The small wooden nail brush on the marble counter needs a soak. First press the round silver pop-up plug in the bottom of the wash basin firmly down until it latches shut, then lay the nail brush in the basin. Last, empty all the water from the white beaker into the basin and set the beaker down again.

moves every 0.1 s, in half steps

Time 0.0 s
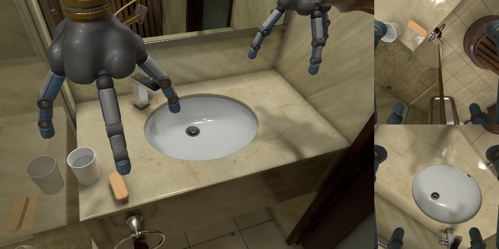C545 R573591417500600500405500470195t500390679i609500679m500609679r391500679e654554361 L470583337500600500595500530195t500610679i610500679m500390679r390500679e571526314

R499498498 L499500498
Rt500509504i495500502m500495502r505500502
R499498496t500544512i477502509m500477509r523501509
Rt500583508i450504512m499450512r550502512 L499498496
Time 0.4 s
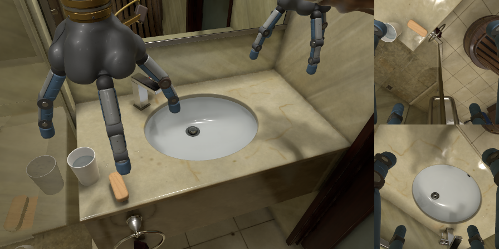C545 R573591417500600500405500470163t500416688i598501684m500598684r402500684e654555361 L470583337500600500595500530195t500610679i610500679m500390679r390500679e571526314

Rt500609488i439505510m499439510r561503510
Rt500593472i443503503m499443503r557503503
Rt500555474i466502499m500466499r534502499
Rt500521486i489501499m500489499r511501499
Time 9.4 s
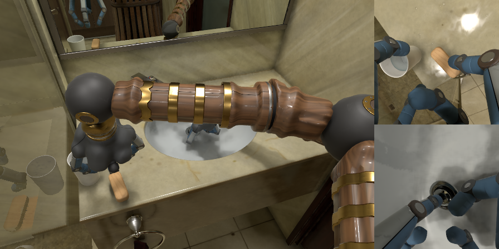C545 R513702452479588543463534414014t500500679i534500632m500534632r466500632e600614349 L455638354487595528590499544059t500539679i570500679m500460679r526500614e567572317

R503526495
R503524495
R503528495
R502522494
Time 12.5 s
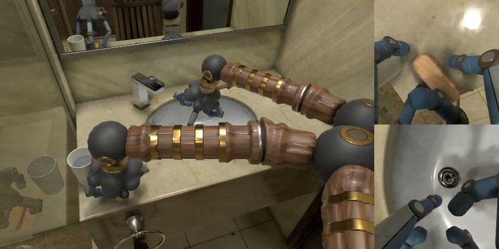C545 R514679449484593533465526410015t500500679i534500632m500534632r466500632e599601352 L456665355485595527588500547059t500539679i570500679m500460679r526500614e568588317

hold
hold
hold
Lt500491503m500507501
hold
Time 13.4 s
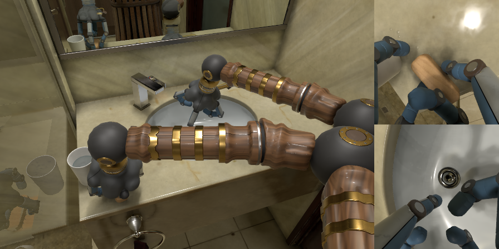C545 R514679449484593533465526410015t500500679i534500632m500534632r466500632e599601352 L456666355485595527588500547033t500524683i570500679m500470681r526500614e568588317

Lt500487498m500507500
Lt500486497m500507500
Lt500485496m500507500
Lt500479491m500507500
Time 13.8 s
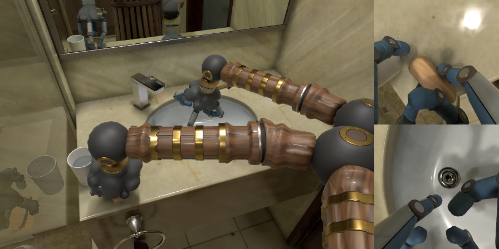C545 R514679449484593533465526410015t500500679i534500632m500534632r466500632e599601352 L456666355485595527588500547030t500516683i570500679m500467685r526500614e568588317

Lt500474485m500507500
Lt500477484m500507500
R503494495 L501496496t500485488
R505474491e503486505 L502476499
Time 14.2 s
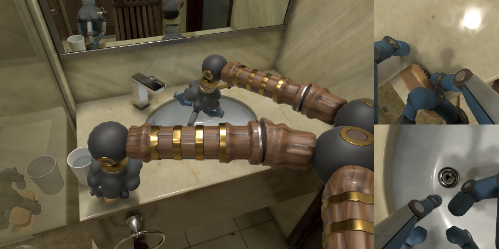C545 R514678449484593533465526410015t500500679i534500632m500534632r466500632e600601352 L456665354485595527588500547021t500499672i570500679m500458689r526500614e568588317

R509450490e520476511 L509456506
R531430500500500500500e535470518 L534452528500504500500t500515509
R558428509498502499500 L559460551500506500500t500523512m500512498
R577438523497502497500 L573480567500508500500t500527512
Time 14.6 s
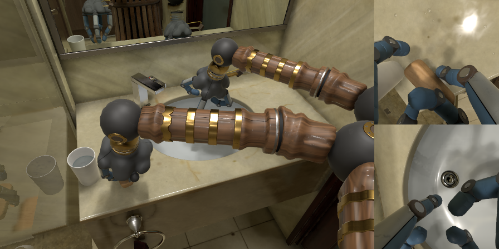C545 R523664450485593533464526410015t500500679i534500632m500534632r466500632e611595357 L465656363486595528590500544029t500516682i570500679m500467687r526500614e573583315

R589456530497502497500 L575502574500510500500t500522508e531506484
R592462535497502497500 L575512576500510500500t500500501m500504499e526506486
R592460535e543484509 L575510574500508500500t500485495m500504499e526506488
R593462533497502497500e540478506 L575508574502508501500t500481492e518510486
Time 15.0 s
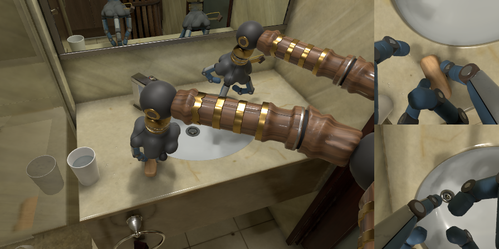C545 R541657457487594531464525410015t500500679i534500632m500534632r466500632e624592360 L480658378488595528592501539031t500522685i570500679m500471687r526500614e581584311

R576464526 L561506560502508499500t500488494m499504499
R535486509 L529506524m500504499
L503504503t500498499m499506499
Lm499506499
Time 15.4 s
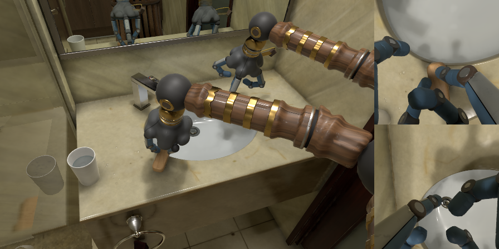C545 R551652461488594530463524410015t500500679i534500632m500534632r466500632e629589361 L488658386488595528593501536015t500510679i570500679m501475686r526500614e583584309

Lm499506499
Lm500506498
L501498498500500500500m500507498
L499498498m499506498
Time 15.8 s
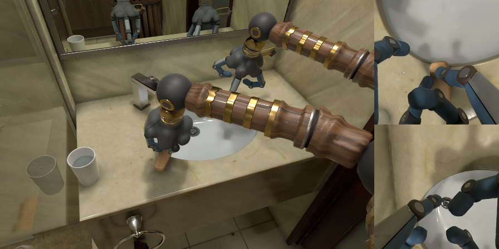C545 R551653461488594530463524410015t500500679i534500632m500534632r466500632e629589361 L488658386488595528594501535009t500510679i570500679m501481685r526500614e584584309

Lm499505499
hold
R499496496 L497498495
hold
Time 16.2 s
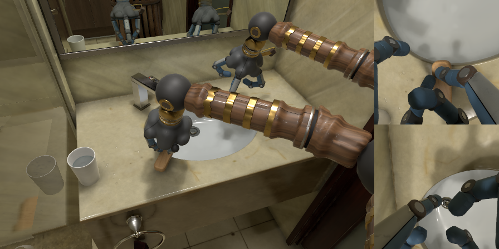C545 R551652461488594531463524410015t500500679i534500632m500534632r466500632e629589361 L488658386488595528593501536005t500510679i570500679m500484684r526500614e584584309

R512494501 L498482493499500498500
R529486508500502500500 L495460488497498495500
R550478515499502498500 L493454481493494488500
R565472521499502498500 L492462475487490478500
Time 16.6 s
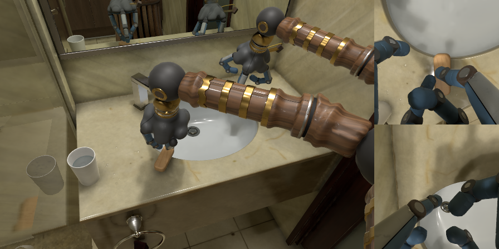C545 R559649464489595530463524410015t500500679i534500632m500534632r466500632e632588362 L487651383494597524592496538005t500510679i570500679m500485684r526500614e581579310

R562474523499504498500 L489472478486490476500
R549478519 L490482483487492480500
R525486509 L495490488491494487500e462478517
R510492501 L498494493e479486509
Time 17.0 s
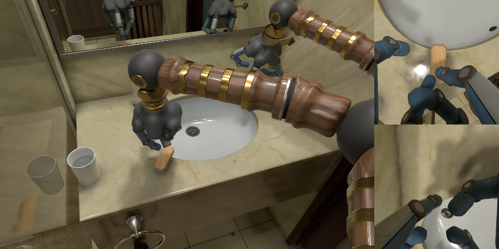C545 R568646468490595530461524411015t500500679i534500632m500534632r466500632e636586362 L486648380505599516589488544005t500510679i570500679m500485684r526500614e573572315

L501496496501500498500e493504504
Le493506504
L499500498
R499500496
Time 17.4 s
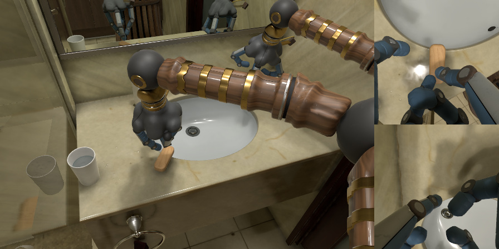C545 R568646468490595530461524411015t500500679i534500632m500534632r466500632e636585362 L486648380506598517589487544005t500510679i570500679m500485684r526500614e572571315

hold
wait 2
R497498495
hold
hold
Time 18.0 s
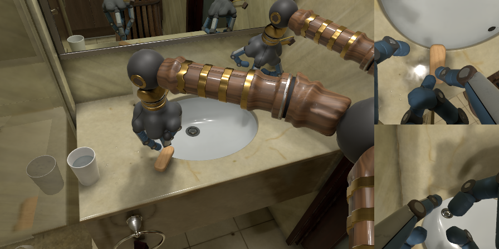C545 R568646468490595530461524411015t500500679i534500632m500534632r466500632e636585362 L486648380506598517589487544005t500510679i570500679m500485684r526500614e572571315

hold
Lt500510500i487500500m500493501r497500510
Lr495500513
Lt500510500i489500500m500493501r495500513
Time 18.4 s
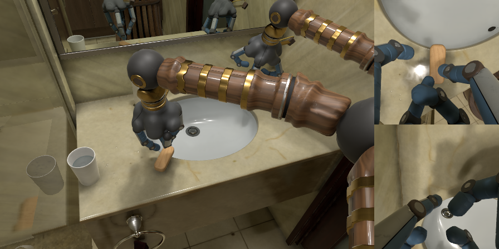C545 R568646468490595530461524411015t500500679i534500632m500534632r466500632e636585362 L486648380506598517589487544019t500518679i560500679m500480684r523500623e572571315

Lt500510499m500493501r494500513
Lt500510499m500493501r493500513
Lt500510498m500493500r492500513
Lt500512499m500493500r492500512
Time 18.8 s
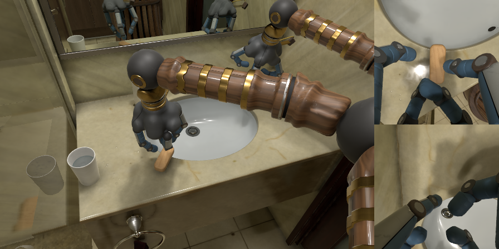C545 R568646468490595530461524411015t500500679i534500632m500534632r466500632e636585362 L486648380506598517589487544035t500529677i557500679m500473685r516500636e572571315

Lt500515500m500493500r491500512
Lt500518502m500493500r490500512
Lt500519502m500493500r490500512
Lt500515501m500493499r489500511
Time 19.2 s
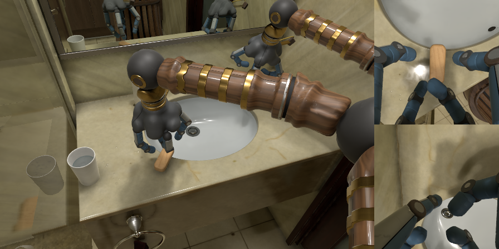C545 R568646468490595530461524411015t500500679i534500632m500534632r466500632e636585362 L486648380506598517589487544063t500549679i557500679m500466685r505500651e572571315

Lm500493499r488500511
Lt500493500i490500500m500489494r463500522
L499500498t500496500i495500500m500486495r451500522
L499504498t500501500i500501500m500485496r454500516
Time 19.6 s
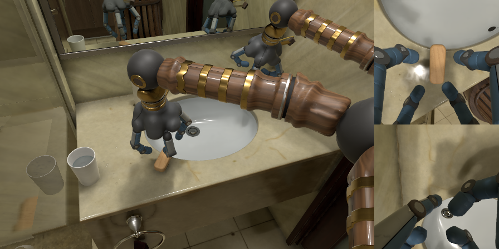C545 R568646468490595530461524411015t500500679i534500632m500534632r466500632e636585362 L486648380506598517589487544078t500551679i552500679m500453679r465500676e572571315

L501506498t500505500i504500500r471500506
L501506498r486500501
L499506496500502500500
L499508496
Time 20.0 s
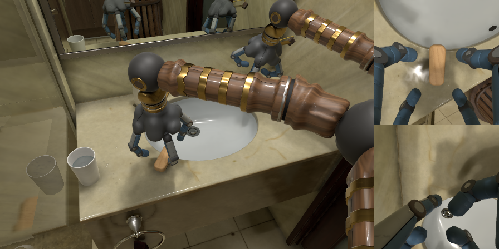C545 R568646468490595530461524411015t500500679i534500632m500534632r466500632e636585362 L486649380506598517589488544091t500556679i555500679m500445679r445500679e572572315

L499510496
L501512498
L501510498
L499508496
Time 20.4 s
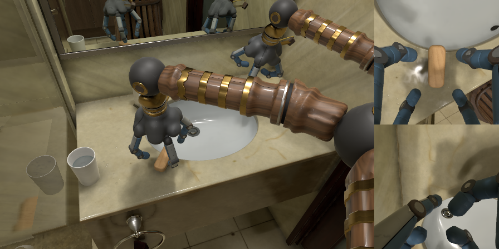C545 R568646468490595530461524411015t500500679i534500632m500534632r466500632e636585362 L487652380506598516589488543091t500556679i556500679m500445679r444500679e572574315

L499508496
L501508498500502500500
L501506498
hold
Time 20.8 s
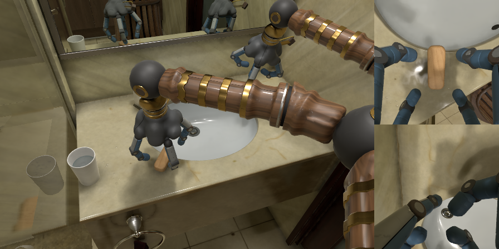C545 R568646468490595530461524411015t500500679i534500632m500534632r466500632e636585362 L487654380506598516590488543091t500556679i556500679m500445679r444500679e573575315

L499500496
hold
hold
hold
L499512498
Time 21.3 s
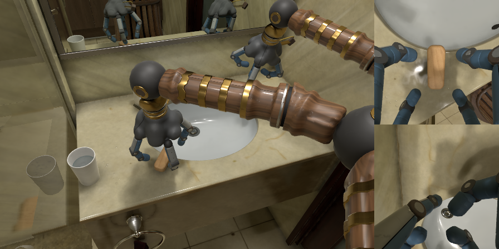C545 R568646468490595530461524411015t500500679i534500632m500534632r466500632e636585362 L487654380506598516590488543091t500556679i556500679m500445679r444500679e573575315

L497528497
L497538497e493524504
L497542497e490520506
L497536497
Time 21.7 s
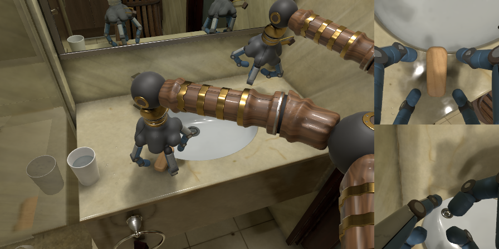C545 R568646468490595530461524411015t500500679i534500632m500534632r466500632e636586362 L486662380506599516590488543091t500556679i556500679m500445679r444500679e572579315

L497528495
L499514496
hold
hold
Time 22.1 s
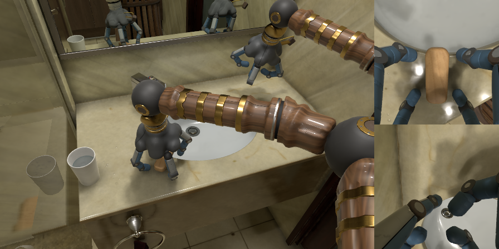C545 R568646468490595530461524411015t500500679i534500632m500534632r466500632e636586362 L486666379506599516590488543091t500556679i556500679m501445679r444500679e572581316

R499498498 Lm499499500
hold
Lt500497500i497500500m499502500r502500500
Lt500492500i491500500m500508500r508500500
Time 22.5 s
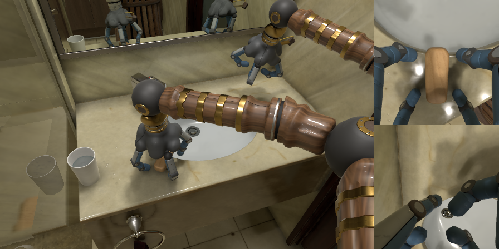C545 R568646468490595530461524411015t500500679i534500632m500534632r466500632e635586362 L486666379506599516590488543091t500555679i555500679m500445679r445500679e572581316

Lt500488500i488500500m500511500r512500500
L498500499502502501500t500488500i488500500m500511500r511500500
Lt500488500i488500500m500512500r512500500
L499498498t500488500i488500500m500511500r511500500
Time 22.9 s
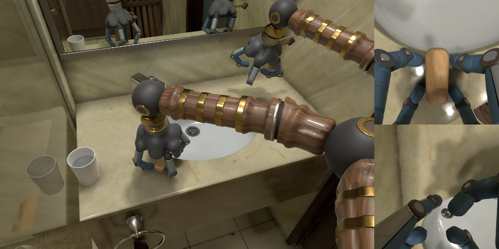C545 R568646468490595530461524411015t500500679i534500632m500534632r466500632e635586362 L486666379506598516590488542064t500541679i542500679m500457679r457500679e572582315

Lt500488500i487500500m500512500r512500500
Lt500497500i495500500m500512500r512500500
Lt500502499i501501499m500505500r508500500
Lt500494497i492502496m499504497r503499497
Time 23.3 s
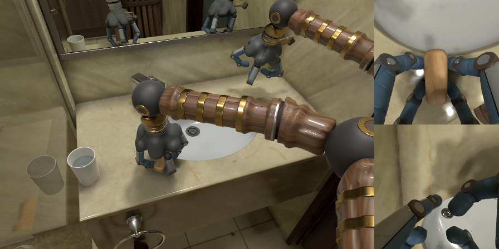C545 R568646468490595530461524411015t500500679i534500632m500534632r466500632e635586362 L486666379506598517590488542050t500536680i537498680m502466680r467501680e572582315

Lt500489496i486502494m498507495r506498495
Lt500487495i482502493m497511494r510498494
Lt500489496i484504494
Li485507494
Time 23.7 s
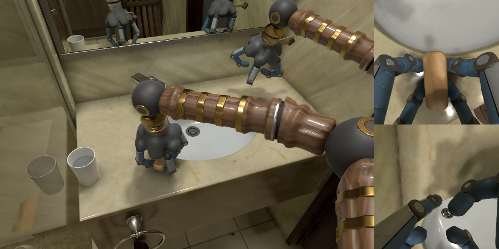C545 R568646468490595530461524411015t500500679i534500632m500534632r466500632e635586362 L486666379506598517590488542042t500532678i534495678m501470677r470501677e572582315

Lt500492497i486509495m499507498r506497498
Li486510495
hold
L501496498i486511495m498507497
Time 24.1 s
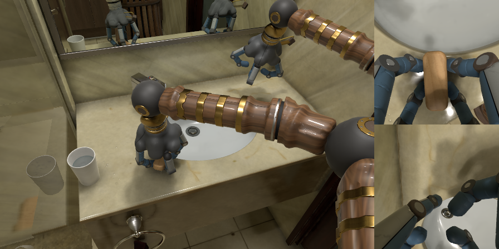C545 R568646468490595530461524411015t500500679i534500632m500534632r466500632e635586362 L486666379506598517590488542042t500532678i534495679m501470677r470501677e572582315

L501478502
L508462510500498500500t500491496i486512494m498506497
L524462535500494500500
L541472563500490500500e495492503
